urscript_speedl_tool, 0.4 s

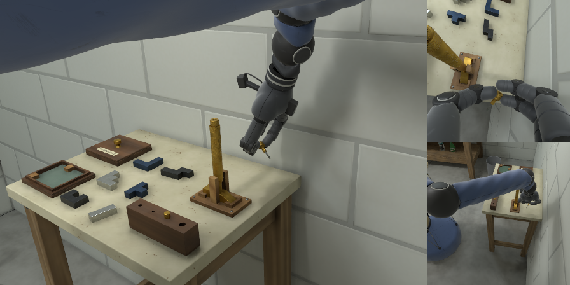R 71 393 872, -24 90 36, 56 -17 81, 1, tips 0 -14 158, 15 4 158, -15 14 160. Camera 509, -3 40 92, 100 7 0

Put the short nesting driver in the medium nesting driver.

speedl(in_tool([0.101, -0.004, -0.155, -0.44, 1.03, -0.07]), a=5)
rq_move(255)
set_thumb([0.000, 0.000, 0.000])
set_index([0.000, 0.000, 0.000])
set_middle([0.000, 0.000, 0.000])
